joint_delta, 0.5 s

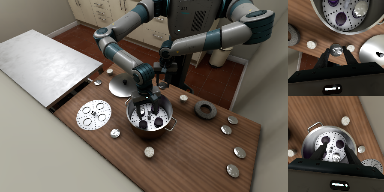R joints 84 35 -84 87 -100 82 -155, 720 -200 970, 16 8 -98, 45 -89 0, 74. L joints 102 -4 -111 99 98 -67 104, 476 -138 945, 0 -1 -100, 8 -100 1, 57. Torso joints 743. Base. Camera 1054 -147 1586, -59 -12 -80, -16 99 -4

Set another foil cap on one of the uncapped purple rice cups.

R520550513383507516505500 L501474541279575417305498 B500500500
